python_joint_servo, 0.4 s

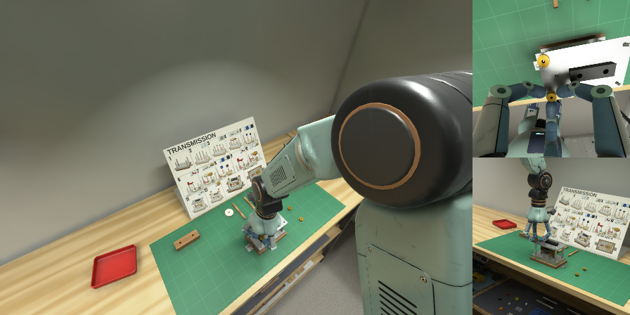R joints -12 20 123 -3 29 116, 372 81 88, 0 0 -100, -20 -98 0, 19, tips 0 -18 132, 15 9 133, -15 9 133. Torso joints 269. Base. Camera 57 201 724, 75 -8 -66, -11 -99 0
arm.servo_j([-0.203, 0.349, 2.152, -0.056, 0.504, 2.022])
arm.gripper.move(0.019)
arm.move_thumb(0.000, -0.018, 0.132)
arm.move_index(0.015, 0.009, 0.133)
arm.move_middle(-0.015, 0.009, 0.133)
torso.move(0.269)
base.move(0.000, 0.000, 0.000)

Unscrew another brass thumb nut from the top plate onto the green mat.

arm.servo_j([-0.202, 0.348, 2.154, -0.049, 0.500, 2.923])
arm.gripper.move(0.008)
arm.move_thumb(0.000, -0.013, 0.132)
arm.move_index(0.010, 0.006, 0.133)
arm.move_middle(-0.010, 0.006, 0.133)
